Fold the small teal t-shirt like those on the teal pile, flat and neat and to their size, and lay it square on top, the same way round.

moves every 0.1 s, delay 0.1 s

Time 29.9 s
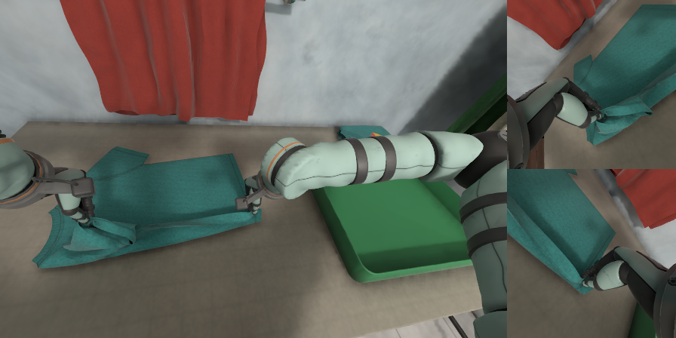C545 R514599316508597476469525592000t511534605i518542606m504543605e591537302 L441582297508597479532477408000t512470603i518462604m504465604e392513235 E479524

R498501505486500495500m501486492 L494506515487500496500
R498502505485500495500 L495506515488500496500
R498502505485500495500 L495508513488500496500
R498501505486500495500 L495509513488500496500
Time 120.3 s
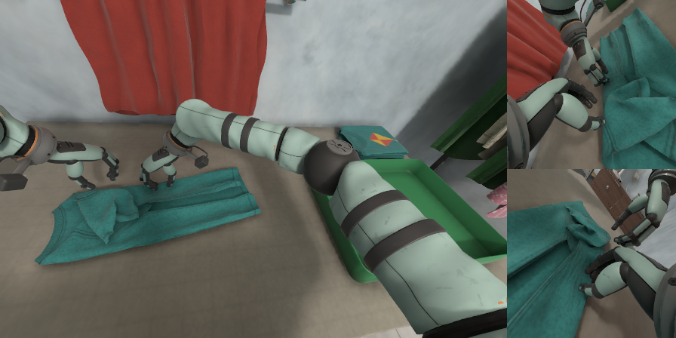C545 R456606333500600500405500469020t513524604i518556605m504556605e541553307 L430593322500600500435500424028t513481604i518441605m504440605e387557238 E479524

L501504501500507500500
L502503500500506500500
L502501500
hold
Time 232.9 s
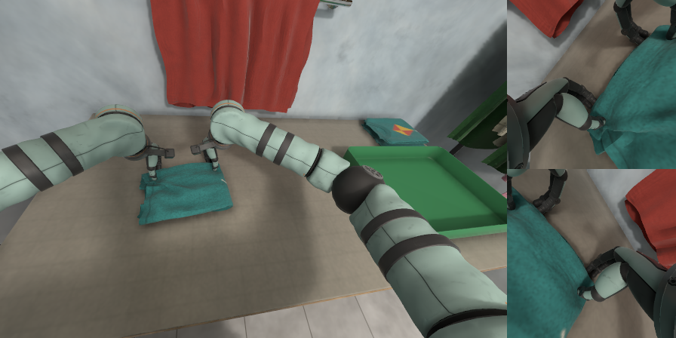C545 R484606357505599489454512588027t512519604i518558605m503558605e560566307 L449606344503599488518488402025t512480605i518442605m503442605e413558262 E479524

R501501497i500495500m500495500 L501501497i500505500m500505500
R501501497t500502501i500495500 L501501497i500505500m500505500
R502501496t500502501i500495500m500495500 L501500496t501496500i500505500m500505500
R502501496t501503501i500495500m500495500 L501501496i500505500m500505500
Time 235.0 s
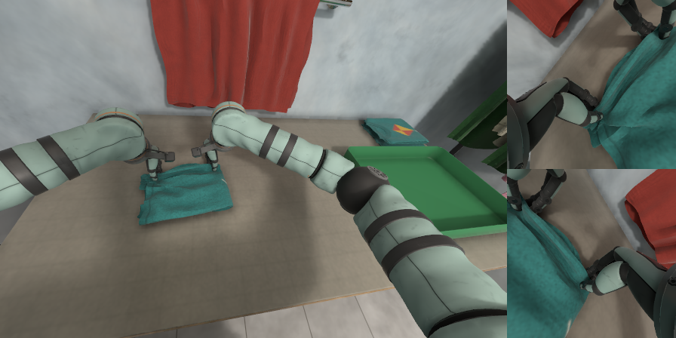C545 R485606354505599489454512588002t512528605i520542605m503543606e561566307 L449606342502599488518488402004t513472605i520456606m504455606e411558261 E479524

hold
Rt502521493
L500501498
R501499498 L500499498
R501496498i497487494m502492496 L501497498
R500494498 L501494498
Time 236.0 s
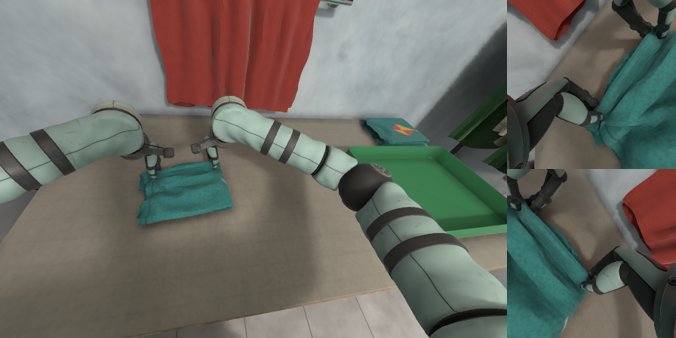C545 R486602353506599489454513588001t511529605i514542605m503543606e562564307 L450602340502599487517487402003t513472605i520456606m504455606e411556260 E479524

R501490497499500500500 L501490497499500500500
R501490497 L501490497
R501491498 L501491498
R500492498 L500492498
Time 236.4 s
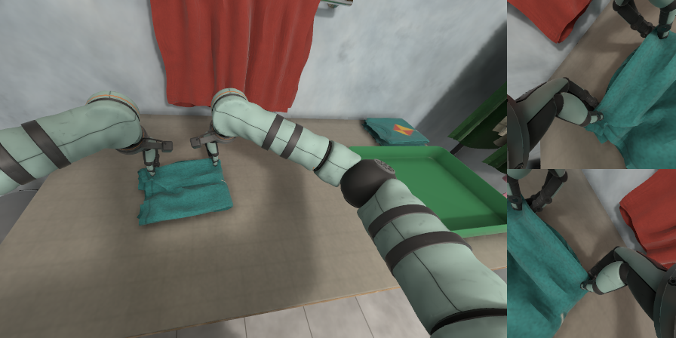C545 R486598352506599488454513588001t511529605i514542605m503542606e562562307 L450598340502599487518486403003t513472605i520456606m504455606e410554260 E479524

R500494498 L500494498
R500496498 L500496498
hold
hold
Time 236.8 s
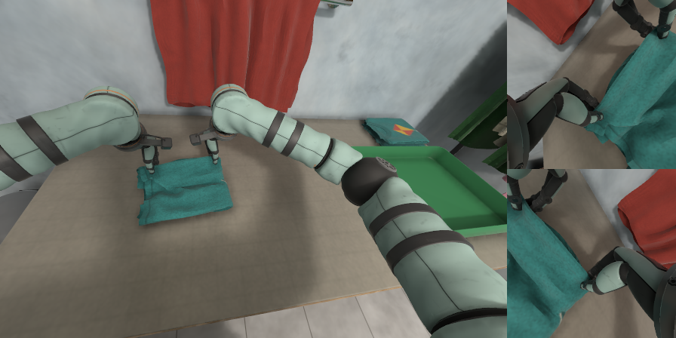C545 R486596352506599488454514588001t511529605i514542605m503542606e562561308 L450597339502599486518486403003t513472605i520456606m504455606e410553260 E479524

hold
hold
hold
L500499498
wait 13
R501495498500500499500 L501495498499500500500
R502491497499499499500 L501491496
R502489496 L501489495
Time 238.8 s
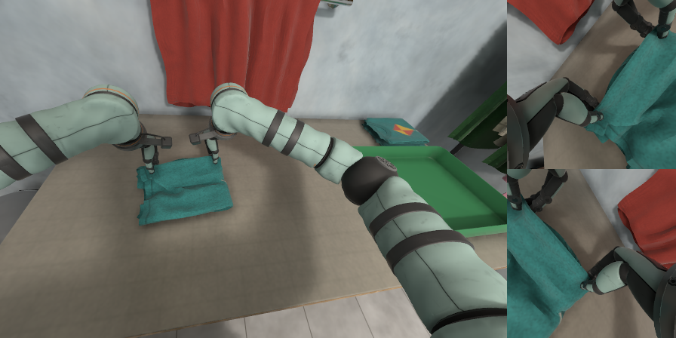C545 R486595352507599488454514588001t511529605i514542605m503542606e562560308 L450596339502599486518485403003t513472605i520456606m504455606e410553260 E479524

R501488494 L501489495499500500500
R502488494 L502488495
R502487494499500499500 L502487494
R502487494 L502487493
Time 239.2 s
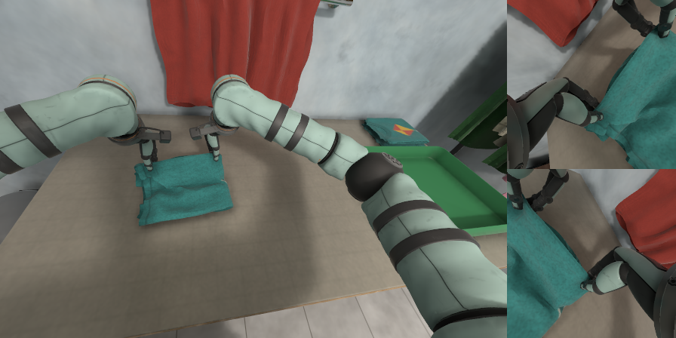C545 R487590349507599487454515587001t511529605i514542605m503542606e563557308 L451591337502599485518485403003t513472605i520456606m504456606e409549260 E479524

R503487493 L502487492499500500500
R503486492 L503486492
R503486491 L503486492
R503486490 L503486490
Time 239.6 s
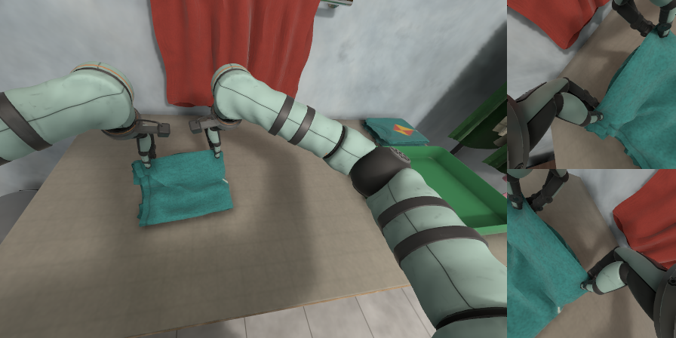C545 R488585347508599486454516587001t511529605i514542605m503542606e565554308 L452585334502599484518484403003t513472605i520456606m504456606e408546259 E479524

R503486489 L503486489
R504486488 L504487487501500500500
R505487487501500500500 L505487486
R505487486501500501500 L505487486501500500500
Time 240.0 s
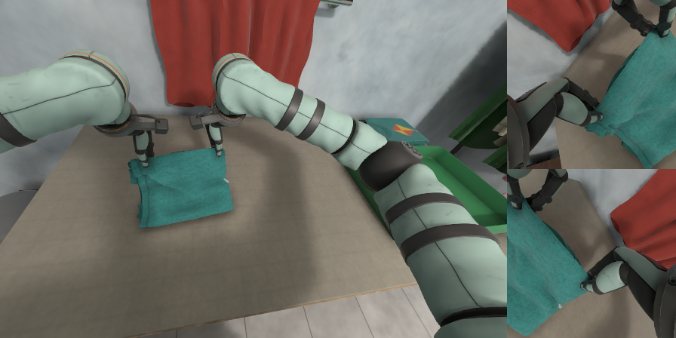C545 R490580342508599487454515587001t511529605i514542605m503542606e568551308 L454580329502599485518485403003t513472605i520456606m504456606e406543258 E479524

R505487486502500501500 L504486486502500500500
R504486486502500501500 L504486486502500500500
R504486487502500501500 L504486487502500501500
R504486488502500501500 L504486488503500501500
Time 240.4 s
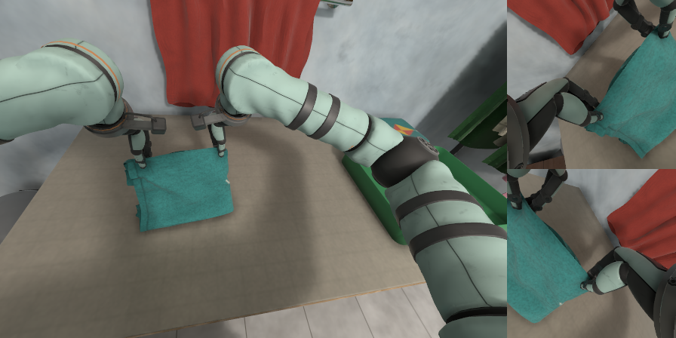C545 R491575336506599490453511588001t511529605i514542605m503543606e571548308 L456575324502599489518489402003t513472605i520456606m504456606e403539256 E479524

R505485488502500501500 L504486488503500500500
R504485488503500502500 L504485488503500500500
R503485490503500502500 L503485490503500501500
R502485494503500502500 L502485493503500501500
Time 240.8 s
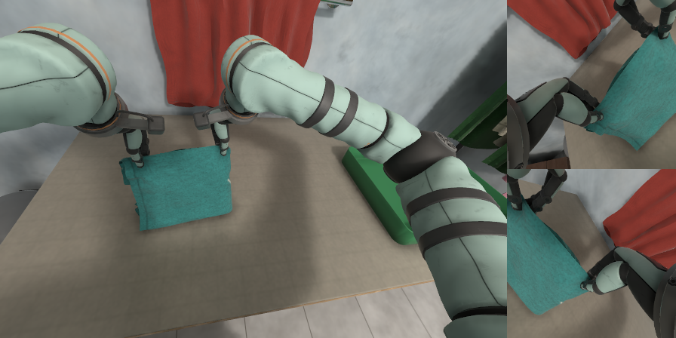C545 R493569332503600495453506588001t511529605i514542605m503543606e575544308 L457569319501600494518494402003t513472605i520456606m504456606e402535254 E479524

R501484497503500501500 L501484497503500501500
R500483500503500501500 L500483500503500500500
R499482501503500501500 L499483501503500500500
R499483502502500501500 L499482502503500501500
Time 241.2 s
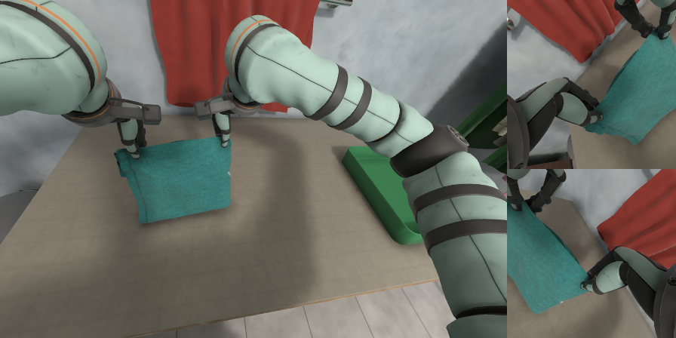C545 R493562332501600499453501588001t511529605i514542605m503543606e575541307 L457563319500600498518498402003t513472605i520456606m504455606e401532253 E479524

R499483504502500502500 L498483504503500501500
R498484505503500502500 L498484505503500500500
R498486505503500501500 L498485505503500500500
R498487504502500501500 L498488504503500501500
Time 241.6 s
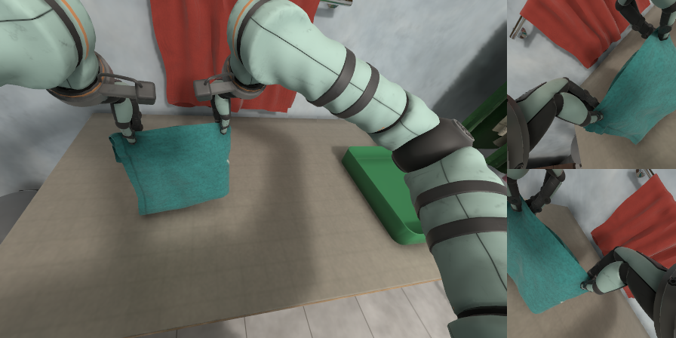C545 R492556334499600502453497588000t511529605i514542605m503543606e574539307 L456557322500600502518502402003t513472605i520456606m504455606e402530253 E479524

R498488505502500501500 L498489505503500501500
R498490506502500501500 L498490506
R498491507502500501500 L497491507502500500500
R497492507502500501500 L497492507503500500500
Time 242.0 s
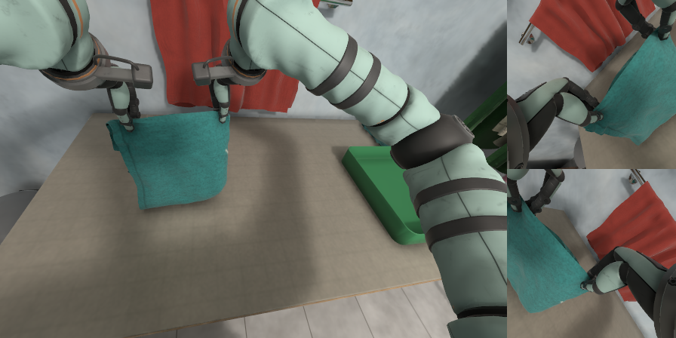C545 R491552338498600505453495588000t511529605i514542605m503543606e573537307 L455553325499600505518505402003t513472605i520456606m504455606e403528254 E479524

R497493507502500501500 L497492507
R497493507502500501500 L497493507502500501500
R497493507502500501500 L497494507
R497494507 L497495507502500500500
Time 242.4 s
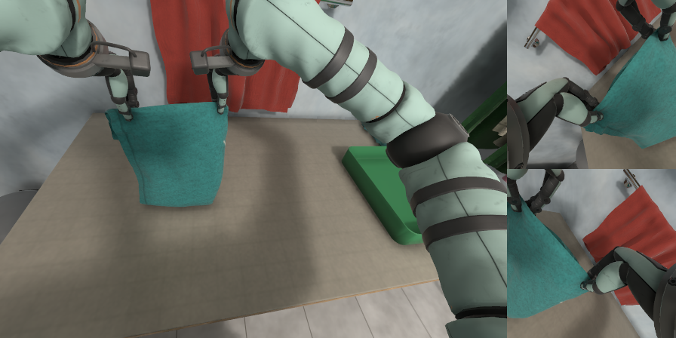C545 R490550341496600507453492588000t511529605i514542605m503543606e571537308 L454550329498600508518508402003t513472605i520456606m504455606e404528254 E479524

R498496506501500501500 L498495506
R499497503
R500498500501500500500
hold
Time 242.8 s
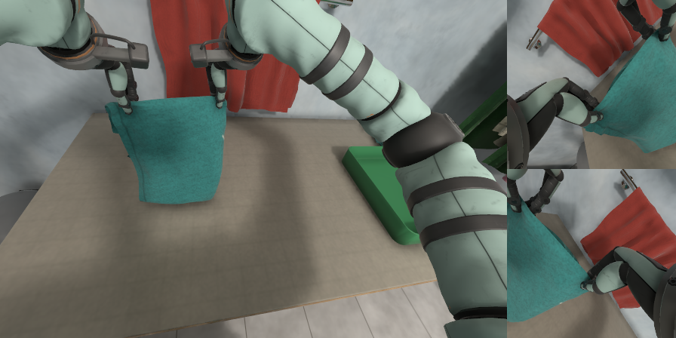C545 R489549344496600509453490588000t511529605i514542605m503543606e569537308 L453549331498600509518510402003t513472605i520456606m504455606e405529255 E479524

hold
hold
hold
hold
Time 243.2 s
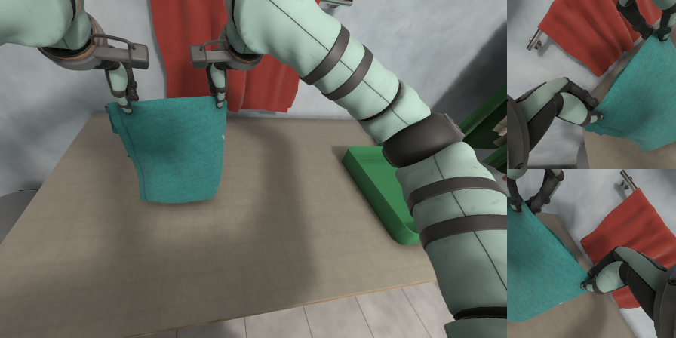C545 R489549344496600509453490588000t511529605i514542605m503543606e569537308 L453549331498600510518510402003t513472605i520456606m504455606e405529255 E479524

L500498499
hold
hold
hold
hold
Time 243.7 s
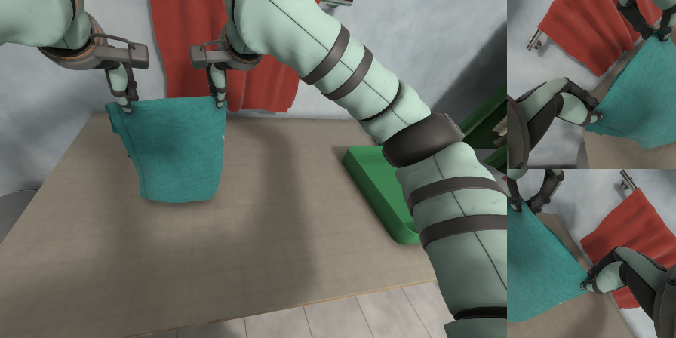C545 R489549344496600509453490588000t511529605i514542605m503543606e569537308 L453549331498600509518510402003t513472605i520456606m504455606e405529255 E479524

hold
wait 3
R500496502 L500497501501500500500
R499494506502500501500 L499495504502500501500
R499493508503500502500 L499493507503500501500
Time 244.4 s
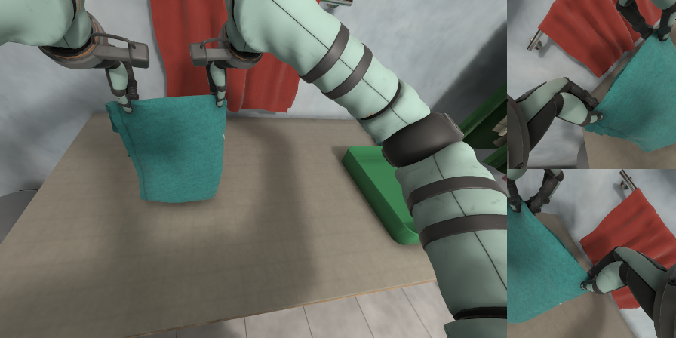C545 R489548346495599510453489588000t511529605i514542605m503543606e569537308 L453549332497599511518511402003t513472605i520456606m504455606e405529255 E479524

R499493509503500502500 L499493508503500500500
R499493510503500501500 L499492508504500500500
R498492511504500502500 L499492509504500501500
R498491512504500502500 L499491510504500501500
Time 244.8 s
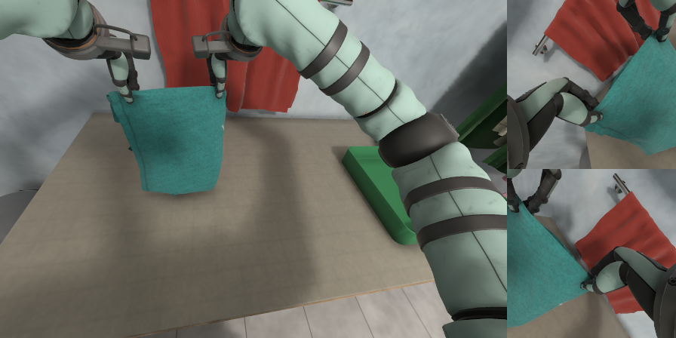C545 R488545351493599514454484587000t511529605i514542605m503543606e568538308 L452546337497599516518516403003t513471605i520456606m504455606e407529257 E479524

R498491512504500502500 L500491511505500501500
R498490513504500502500 L499491511505500501500
R498490514504500502500 L499490512505500501500
R498490515505500503500 L499490512505500501500
